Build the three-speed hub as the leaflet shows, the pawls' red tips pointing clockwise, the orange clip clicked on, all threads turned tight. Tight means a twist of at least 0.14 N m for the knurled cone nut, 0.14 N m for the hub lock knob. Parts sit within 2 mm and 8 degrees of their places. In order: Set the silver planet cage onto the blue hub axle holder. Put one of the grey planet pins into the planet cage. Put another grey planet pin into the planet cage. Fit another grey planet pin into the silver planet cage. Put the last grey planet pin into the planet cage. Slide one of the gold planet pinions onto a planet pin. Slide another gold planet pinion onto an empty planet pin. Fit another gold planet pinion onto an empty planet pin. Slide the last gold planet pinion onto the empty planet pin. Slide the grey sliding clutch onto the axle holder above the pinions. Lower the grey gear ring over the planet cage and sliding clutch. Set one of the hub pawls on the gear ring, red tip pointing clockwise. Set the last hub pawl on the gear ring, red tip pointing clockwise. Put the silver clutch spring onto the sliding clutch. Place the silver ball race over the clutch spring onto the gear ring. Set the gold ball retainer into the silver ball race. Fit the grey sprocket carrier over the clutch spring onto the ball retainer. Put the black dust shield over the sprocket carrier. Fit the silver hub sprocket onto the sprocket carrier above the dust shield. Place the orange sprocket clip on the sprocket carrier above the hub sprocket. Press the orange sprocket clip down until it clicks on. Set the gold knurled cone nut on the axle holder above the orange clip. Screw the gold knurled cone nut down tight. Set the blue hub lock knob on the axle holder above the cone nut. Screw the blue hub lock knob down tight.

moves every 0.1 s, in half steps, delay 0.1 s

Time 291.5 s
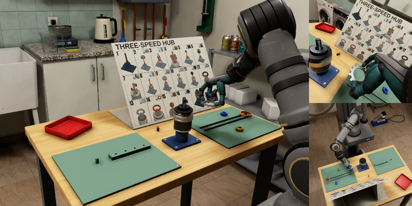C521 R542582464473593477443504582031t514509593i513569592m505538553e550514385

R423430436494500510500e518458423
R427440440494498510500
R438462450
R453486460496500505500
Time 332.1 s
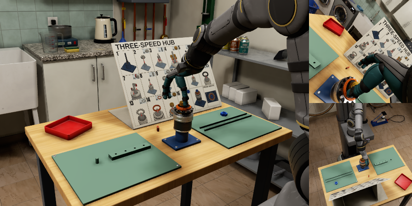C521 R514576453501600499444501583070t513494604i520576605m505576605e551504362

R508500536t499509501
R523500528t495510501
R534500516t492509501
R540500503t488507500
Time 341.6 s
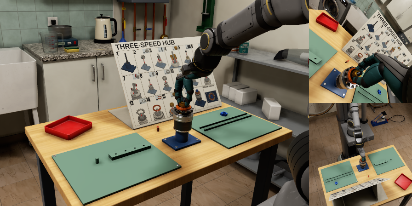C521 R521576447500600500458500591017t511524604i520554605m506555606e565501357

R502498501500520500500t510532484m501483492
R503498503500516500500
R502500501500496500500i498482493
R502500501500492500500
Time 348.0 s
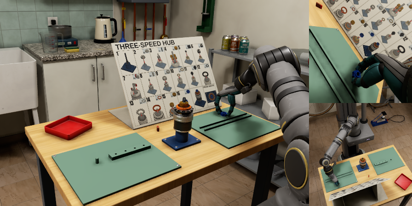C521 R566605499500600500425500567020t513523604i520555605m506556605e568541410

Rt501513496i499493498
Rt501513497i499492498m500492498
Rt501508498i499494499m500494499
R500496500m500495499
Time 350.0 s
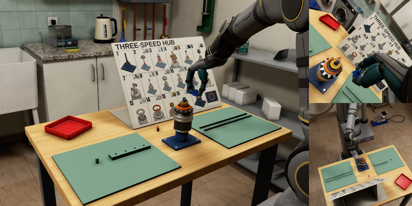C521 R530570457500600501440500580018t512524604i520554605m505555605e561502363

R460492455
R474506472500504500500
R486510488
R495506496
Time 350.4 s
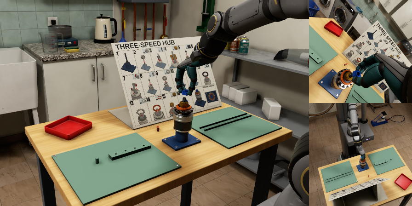C521 R522568447500600500444500583018t512524604i520554605m505555605e567501357

hold
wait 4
R500500503
hold
hold
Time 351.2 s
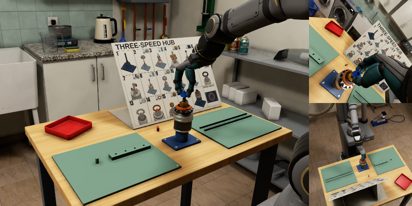C521 R521568447500600500444500583018t512524604i520554605m505555605e567501357

R502500501
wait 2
R502502501
hold
R500504500
R500506500
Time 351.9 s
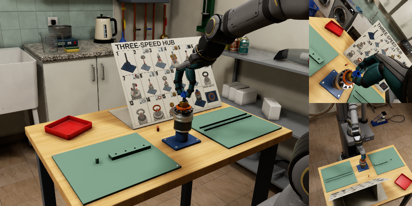C521 R522569447500600500444500583018t512524604i520554605m505555605e567501357

R500508500
R502510501
R502512501
R502514501
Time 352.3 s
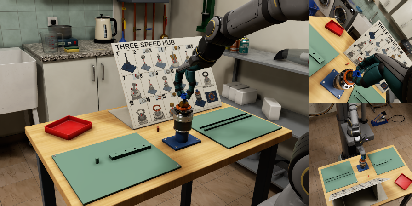C521 R522570447500600500444500583018t512524604i520554605m505555605e566501357

R502500501
hold
R500490500
hold
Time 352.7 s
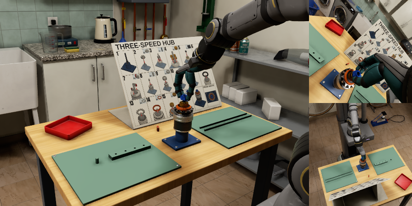C521 R522570447500600500444500583018t513524604i520554605m505555605e566501357

hold
hold
R500494500
R500490500
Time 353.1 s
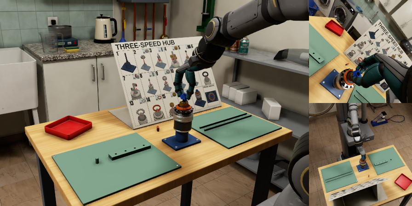C521 R522570447500600500444500583018t512524604i520554605m505555605e566501357

hold
hold
hold
Rt500514496m500494498
R500500503496500502500
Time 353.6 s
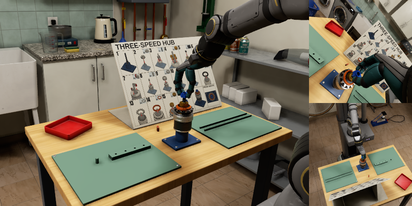C521 R522569447500600500444500583018t512524604i520554605m505555605e567501357

R500500503495500503500
R500502503
R502504501497500500500
R502508501
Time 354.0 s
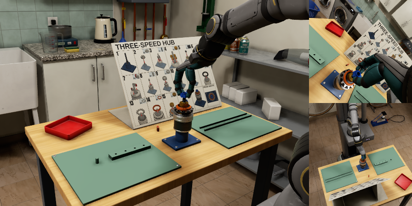C521 R521569447499600498444501583018t511524604i520554605m505555605e566501357

R502512501
R502514501
R502514501
R502510501
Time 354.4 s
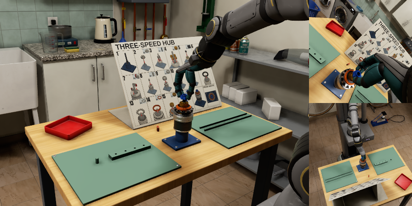C521 R522571447499600497444502583018t511524604i520554605m505555605e565501358

hold
hold
hold
R504500498503500500500t501507498i500496499m500496499
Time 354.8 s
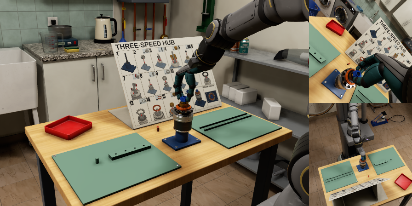C521 R522572447499600497444502583018t511525604i520554605m505555605e565501358

R505502497504500498500t500501500i500499500m500499500
R504502498504500498500t500499500i500501500m500501500
R500502503t500498500i499501500m500501500
R498502506t500497500i499501500m500501500
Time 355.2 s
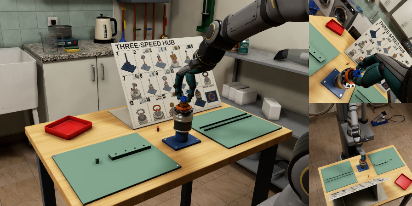C521 R522572447500600500444500583021t511524604i520557606m505558606e566501357

R495500509t500497500i499502500m500502500
R495500509t500491500i500508499m500507499
R494500510t501484500i500513500m500513500
R494500510t501480500i501515500m500515500
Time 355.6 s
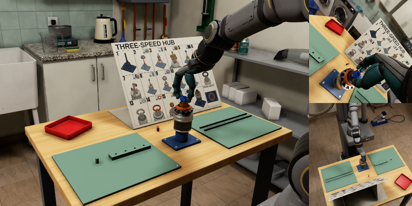C521 R521572448500600499444500583037t511515604i520564605m505564605e564501358

R494498510t501488500
R494500510t501496500
R494500510
R492502512
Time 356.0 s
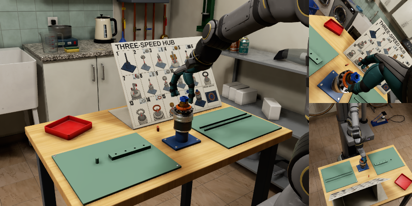C521 R520572449500600499444501583059t513503604i520574605m505575605e563501359

R492502512
R484502507
R475500505
R468500510
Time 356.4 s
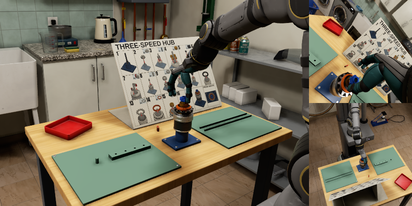C521 R518573451500600499444501583061t512501604i520574605m505575605e560502361

R470500519
R481500531t500505501
R493500539
R508500536t496508501
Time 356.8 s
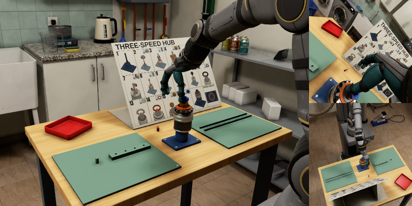C521 R513573454500600499444501583062t518500605i520574605m505575605e555503364

R523500528t494507500
R534500513t490505500
R540502500t489501499
R534502482t490497499
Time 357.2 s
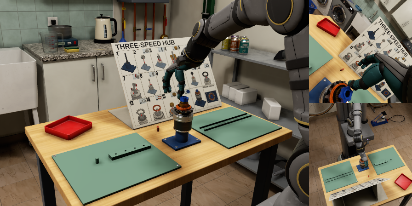C521 R516573458500600500444500583050t516512605i520574605m505575605e555504366

R526502472t493492499
R510500467t498491499
R495500469t501491500
R480500477t503494500
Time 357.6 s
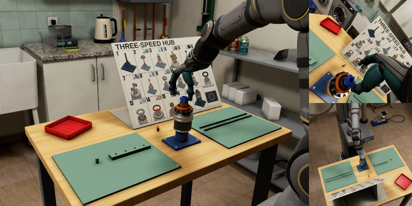C521 R520573453500600500444500583057t506505604i520574605m505575605e560502362

R472500489t505496500
R469500505t505499500
R472500521t505501501
R480500533t504503501
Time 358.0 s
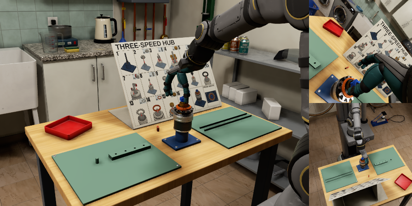C521 R515573451500600499444500583064t511498604i520574605m505575605e559502361

R492500538t502506501
R507500535t499509501
R522500529t495510501
R534500516t492509500
